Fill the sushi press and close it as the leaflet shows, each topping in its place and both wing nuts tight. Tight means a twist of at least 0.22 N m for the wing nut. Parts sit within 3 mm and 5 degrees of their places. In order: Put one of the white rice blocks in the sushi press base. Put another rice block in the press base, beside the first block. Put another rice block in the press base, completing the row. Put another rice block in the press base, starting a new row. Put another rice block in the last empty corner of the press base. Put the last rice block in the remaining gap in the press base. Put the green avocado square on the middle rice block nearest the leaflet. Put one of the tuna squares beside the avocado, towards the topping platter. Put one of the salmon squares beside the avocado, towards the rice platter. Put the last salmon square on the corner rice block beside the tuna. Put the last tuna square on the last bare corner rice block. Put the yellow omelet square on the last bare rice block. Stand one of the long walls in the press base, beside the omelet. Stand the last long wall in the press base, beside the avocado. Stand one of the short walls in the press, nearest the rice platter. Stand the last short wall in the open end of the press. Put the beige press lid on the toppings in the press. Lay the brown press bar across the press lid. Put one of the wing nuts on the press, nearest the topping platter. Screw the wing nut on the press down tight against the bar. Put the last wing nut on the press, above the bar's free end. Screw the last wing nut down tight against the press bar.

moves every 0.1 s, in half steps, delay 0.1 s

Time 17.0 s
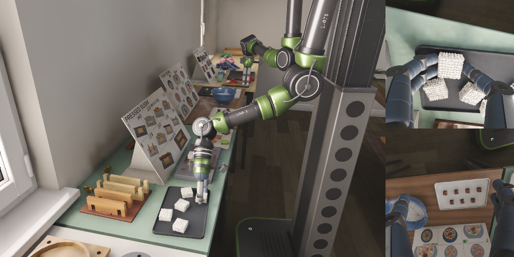C524 R582604657500600500476500403126t500425646i512574647m488574647e610555560 L510654450500600500486500401036t500528645i512475647m488475646e587556464

Lt500492498i500506498m500504499
Lt500490498i500507498m500506499
L500496500t500492498
L500486500i500507499m500506499
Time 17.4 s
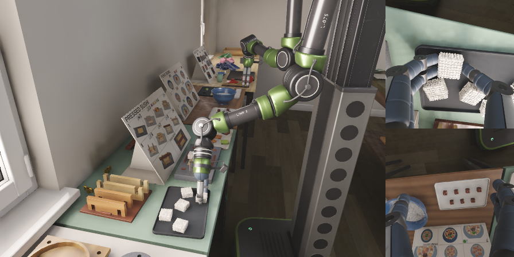C524 R582604657500600500476500403126t500425646i512574647m488574647e610555560 L510654450500600500486500401032t500525645i512476646m488475646e587556464

L502472501500502500500i500508499
L503452499500508500500t500493499
L503430499500516500500m500505499
L501396505500528500500
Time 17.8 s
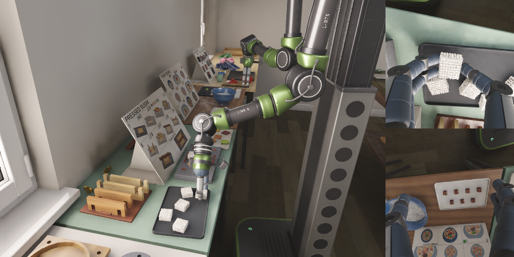C524 R582604657500600500476500403126t500425646i512574647m488574647e610555560 L510647451500600500483500401029t500524645i512478647m488477646e591556464

L501372517500540500500t500492498i500507498m500506499
L501368557500558500500
L500384596500574500500
L499416635500584500500
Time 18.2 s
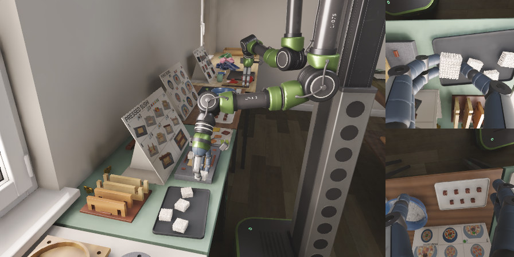C524 R582604657500600500476500403126t500425646i512574647m488574647e610555560 L509628458500600500457500410028t500523645i512478646m488478646e601556463

L499446659500588500500
L498466672500590500500
L498476677502590501500
L498480679503590499500
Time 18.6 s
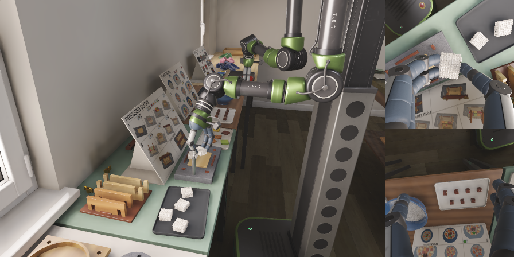C524 R582604657500600500476500403126t500425646i512574647m488574647e610555560 L508621483500600499420499441027t500523645i512478646m488478646e602556461

L497484681503592499500
L497502678503594499500
L498528668503594499500
L499568628503584499500
